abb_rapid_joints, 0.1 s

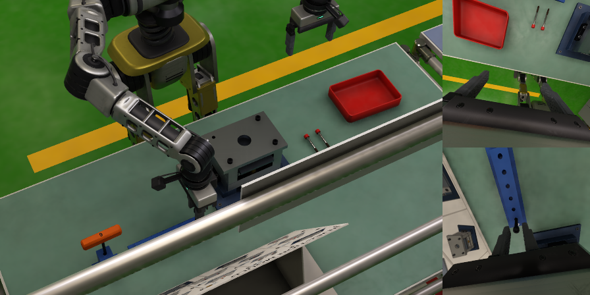R joints 105 30 -122 62 -67 76 122, 571 -251 1015, 0 -1 -100, -99 11 0, 25. L joints 120 57 -104 117 -70 93 -127, 371 224 1131, 0 0 -100, -11 -99 0, 110. Torso joints 478. Base. Camera 1295 -699 2374, -49 35 -80, 56 83 2
T_ROB_R: MoveAbsJ [104.7,29.8,-121.7,62.4,-67.3,75.5,122.2], vmax, fine, tool0;
T_ROB_R: g_MoveTo 25.3;
T_ROB_L: MoveAbsJ [120.3,56.8,-103.9,117.4,-70.2,93.0,-127.0], vmax, fine, tool0;
T_ROB_L: g_MoveTo 109.8;
Set_torso [478.2];
Set_base [0.0,0.0,0.0];

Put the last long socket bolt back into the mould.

T_ROB_R: MoveAbsJ [104.6,29.8,-121.7,62.3,-67.3,75.5,122.1], vmax, fine, tool0;
T_ROB_R: g_MoveTo 0.3;
T_ROB_L: g_MoveTo 110.0;
